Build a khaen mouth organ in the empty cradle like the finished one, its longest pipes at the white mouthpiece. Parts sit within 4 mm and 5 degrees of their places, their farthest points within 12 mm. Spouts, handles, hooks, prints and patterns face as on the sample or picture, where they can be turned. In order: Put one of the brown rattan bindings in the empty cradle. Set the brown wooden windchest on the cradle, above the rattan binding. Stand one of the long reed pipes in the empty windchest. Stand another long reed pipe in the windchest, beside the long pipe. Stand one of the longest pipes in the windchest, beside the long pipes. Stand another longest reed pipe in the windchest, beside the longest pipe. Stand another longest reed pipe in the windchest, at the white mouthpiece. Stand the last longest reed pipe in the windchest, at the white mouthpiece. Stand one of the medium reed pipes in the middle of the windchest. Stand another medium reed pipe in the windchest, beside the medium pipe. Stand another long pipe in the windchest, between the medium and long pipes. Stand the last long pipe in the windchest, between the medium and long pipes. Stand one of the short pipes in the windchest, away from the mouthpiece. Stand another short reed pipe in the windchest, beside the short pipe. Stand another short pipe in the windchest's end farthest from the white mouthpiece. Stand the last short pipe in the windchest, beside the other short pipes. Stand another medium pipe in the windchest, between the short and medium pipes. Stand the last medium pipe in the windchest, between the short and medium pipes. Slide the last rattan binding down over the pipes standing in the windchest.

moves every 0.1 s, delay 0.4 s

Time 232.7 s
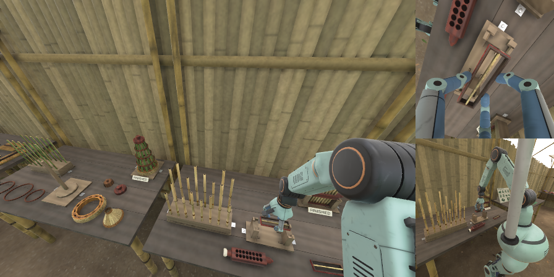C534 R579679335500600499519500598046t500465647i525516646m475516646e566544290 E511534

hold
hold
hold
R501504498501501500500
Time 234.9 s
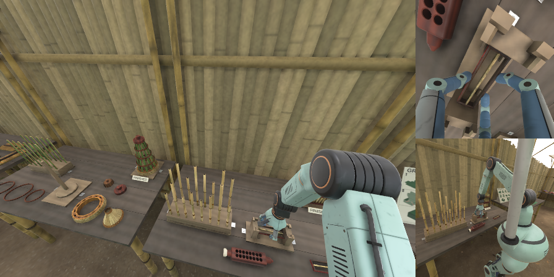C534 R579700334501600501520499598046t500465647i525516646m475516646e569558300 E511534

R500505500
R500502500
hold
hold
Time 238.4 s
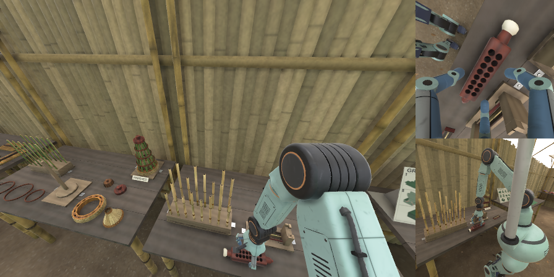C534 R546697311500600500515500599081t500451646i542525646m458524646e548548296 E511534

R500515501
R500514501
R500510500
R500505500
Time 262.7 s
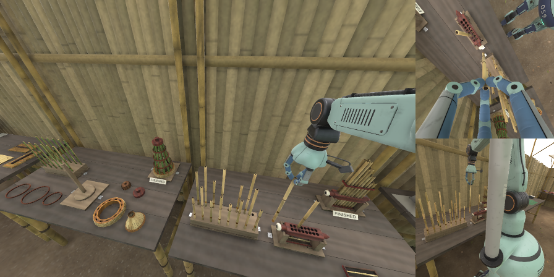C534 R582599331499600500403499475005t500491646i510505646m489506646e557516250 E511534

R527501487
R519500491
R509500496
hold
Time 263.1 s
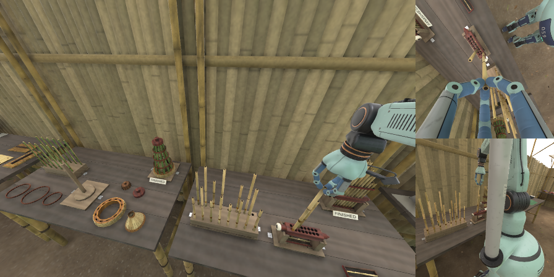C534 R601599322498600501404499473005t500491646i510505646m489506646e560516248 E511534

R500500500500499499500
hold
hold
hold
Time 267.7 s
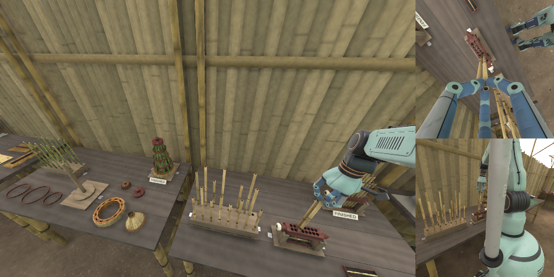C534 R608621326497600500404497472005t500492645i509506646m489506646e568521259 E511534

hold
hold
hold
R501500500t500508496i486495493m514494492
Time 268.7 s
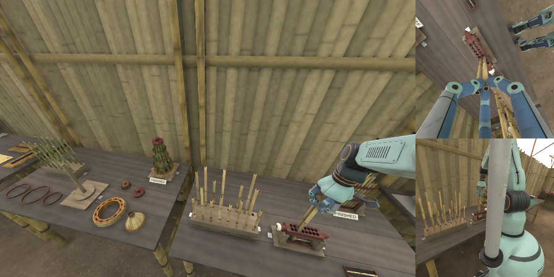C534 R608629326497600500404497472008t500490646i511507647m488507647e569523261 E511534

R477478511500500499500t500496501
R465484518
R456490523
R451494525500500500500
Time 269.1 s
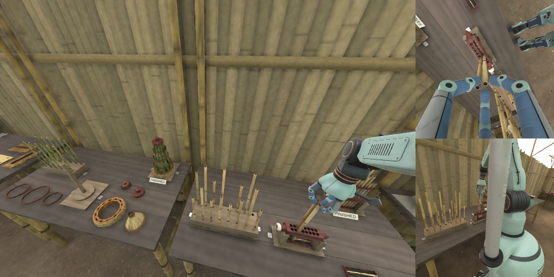C534 R606623326497600500404497472028t500478646i519511646m480512646e567521259 E511534

R452494524
R451493524
R452493525500500500500
R452493525
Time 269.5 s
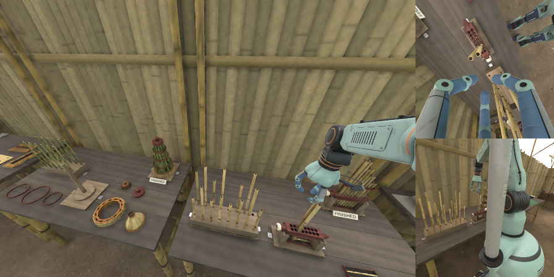C534 R590617335499600500404499472032t500476647i520512646m479512646e561521260 E511534

R452494524
R458494521501500500500
R467496517
R479500511
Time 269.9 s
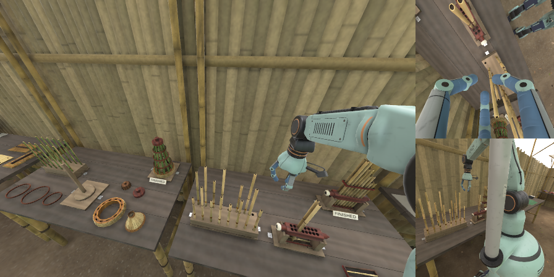C534 R572614344500600500404500472032t500476647i520512646m479512646e557522264 E511534

R490504506
hold
hold
hold
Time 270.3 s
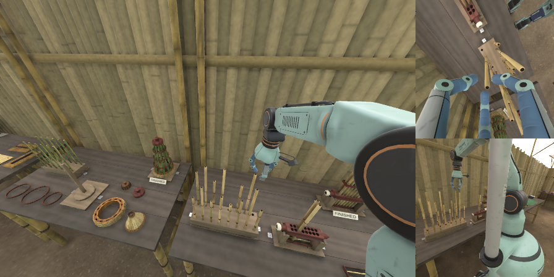C534 R552612354500600500404500472031t500476647i520512646m479512646e551525270 E511534

hold
R500501500
hold
hold
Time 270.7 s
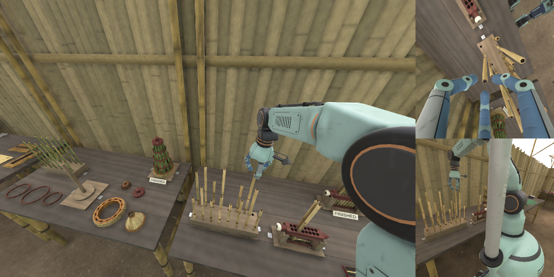C534 R551613355500600500404500472032t500476647i520512646m479512646e551526271 E511534

hold
R500505500t500506499i496497500m504498500
R500510500
R500511500t500505500m504498500
R500509500t500504500i496498500m504498500
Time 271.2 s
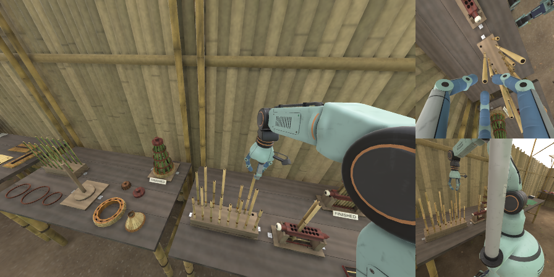C534 R551613355500600500404500472032t500476647i520512646m479512646e551526271 E511534

R500506500t500504500i496498500m504498500
Rt500504500i496498500m504497500
Rt500504500i496497500m504497500
Rt500504500i496497500m504497500
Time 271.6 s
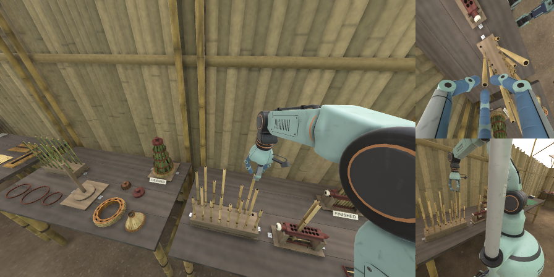C534 R551616355500600500404500472022t500482646i517510646m483510646e551526272 E511534

Rt500504500i496497500m504498500
R500498500t500500501i499500500m502499500
R500491500t500506497i491495495m509495495
R500481500t500513492i482490488m518490488
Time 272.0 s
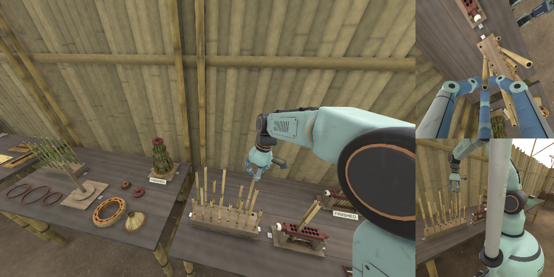C534 R551618355500600500404500472011t500487646i512507647m488507647e551526272 E511534

R500469500t500519488i476486482m523487482
R501460499t500517489i477487483m522487483
R506460496500503500500t500516490i478487484m522488484
R513465491499506500500
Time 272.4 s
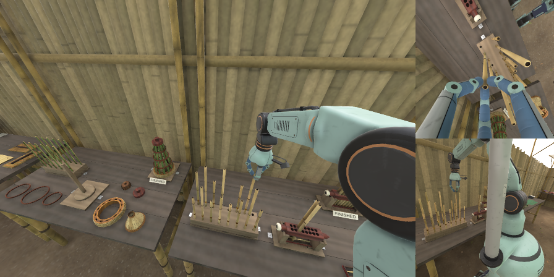C534 R551616355500600500404500472008t500489647i511506647m489506647e551526272 E511534

R524470484499511500500
R533473478500515500500
R539479474500517500500
R542485472500518500500
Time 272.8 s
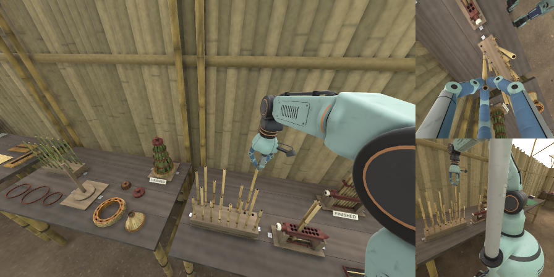C534 R552599354500600500403500475005t500490645i510505646m490505646e552523266 E511534

R544492471499518500500
R544497471499517500500
R545500470500517500500
R545501470500517499500
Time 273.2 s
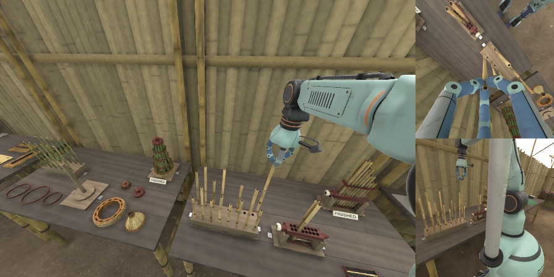C534 R567588344500600501400500498005t500490645i510505646m490505646e555518256 E511534

R540501473499516499500
R536501476499515500500
R527501482500511500500
R519501488500507499500
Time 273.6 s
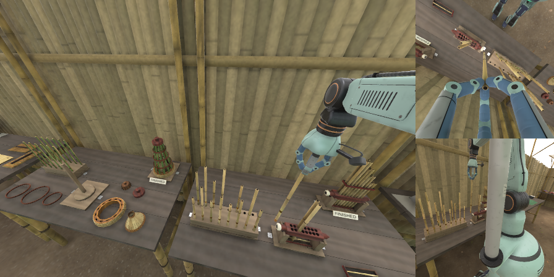C534 R584587332499600501402499521005t500490645i510505646m490505646e557516249 E511534

R509500494
hold
hold
hold
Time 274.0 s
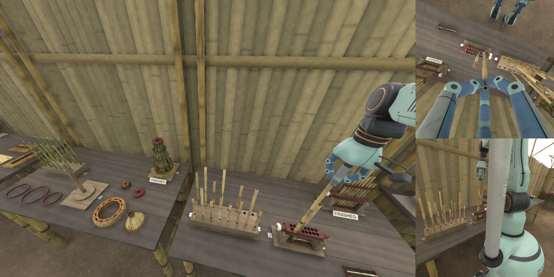C534 R600588321499600501409498542005t500490645i510505646m490505646e559515245 E511534

hold
hold
hold
R501500507
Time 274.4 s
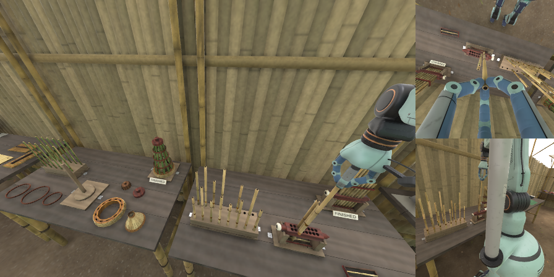C534 R602587320500600501410499544005t500490645i510505646m490505646e559515244 E511534

R503501514499501500500
R504502520499501501500
R505502522
R504503517
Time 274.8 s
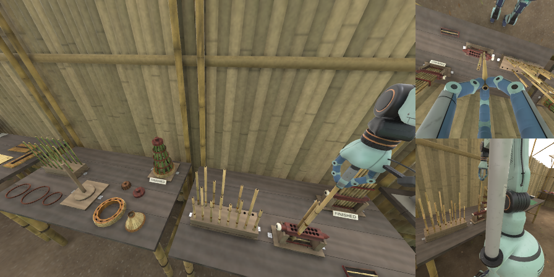C534 R602587320500600501410499543005t500490645i510505646m490505646e560515245 E511534

R502504510
R501505504
R500506501
R500508500
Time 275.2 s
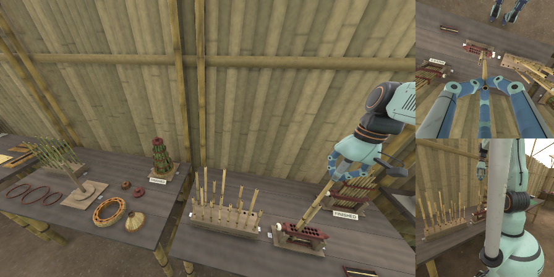C534 R604588328499600500410499544005t500490645i510505646m490505646e563518252 E511534

R500508500
R500505500
hold
hold
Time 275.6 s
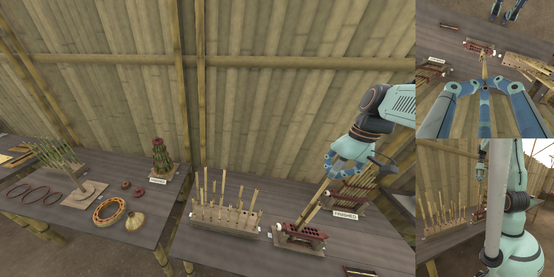C534 R604591331499600500410499544005t500490645i510505646m490505646e564519254 E511534

R500510500
R500520500
R500529500
R500535500
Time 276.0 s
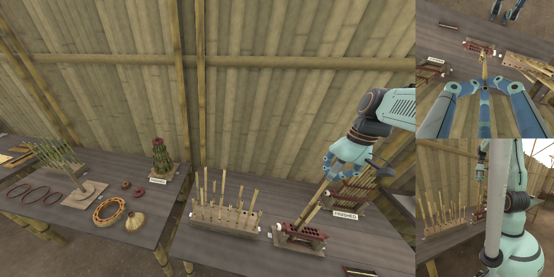C534 R604592331499600500410499544005t500490645i510505646m490505646e564519254 E511534

R500537500
R500537500
R500533500
R500527500
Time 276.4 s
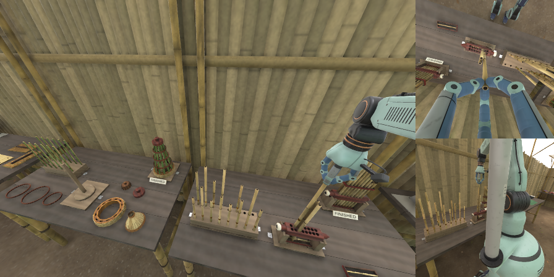C534 R604601331499600500410499544005t500490645i510505646m490505645e565519256 E511534

R500520500
R500514500
R500508500i477488484m522489485
hold
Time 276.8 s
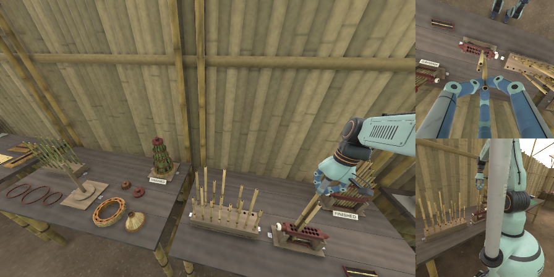C534 R604614331499600500410499544005t500490645i510505646m490505645e566521259 E511534

hold
R500502500t500508496i488494493m512494494
R500500500t500499500i500499500m500499500
Rt500498500i502501500m498501500
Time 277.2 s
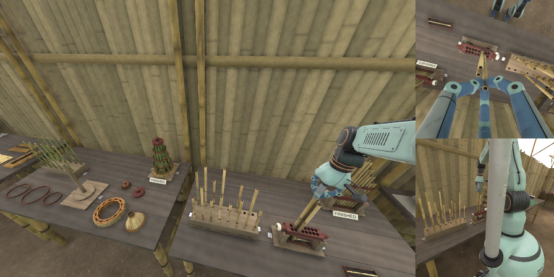C534 R604618331499600500410499544005t500490645i510505646m490506645e567522260 E511534

R500499500t500496500i503502500m497502500
R499492500t500490500i509505500m491506500
R497483501500499500500t500488500i509506500m491506500
R489479501500496500500t500492501
R479481501500493500500i503502501m497502501
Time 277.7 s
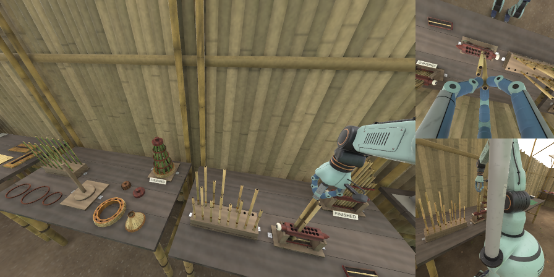C534 R604618331499600500410499544010t500488646i512506646m488506646e567521260 E511534

R467490502500489500500
R457498504500485500500
R450502504500483500500
R450502504500483500500
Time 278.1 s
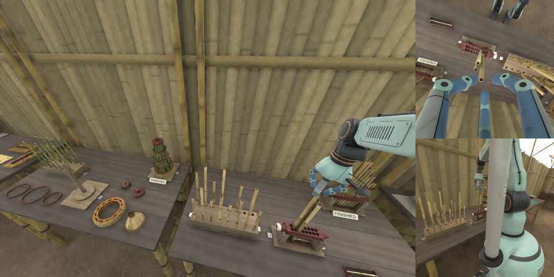C534 R599610331499600500408499539031t500477646i521512646m479512646e564520257 E511534

R450502503500483500500
R450502504500483500500
R449502504500482501500
R450503504500483501500
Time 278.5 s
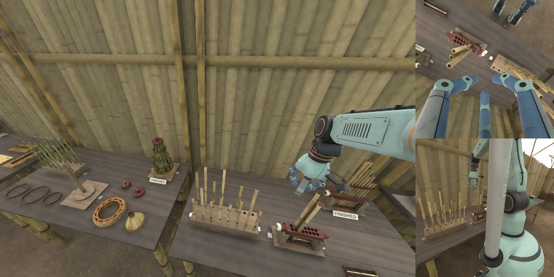C534 R582610332500600500402500519032t500477647i521512647m479512647e559518254 E511534

R458502503500486501500
R466502502500488500500
R479504501500492500500
R489506501
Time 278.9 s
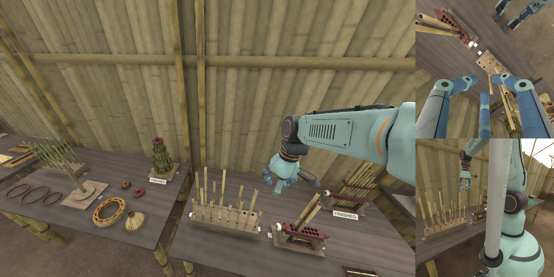C534 R560611334500600500400500493032t500477647i521512647m479512647e554517253 E511534

R497504501500499501500
hold
R500500500
hold
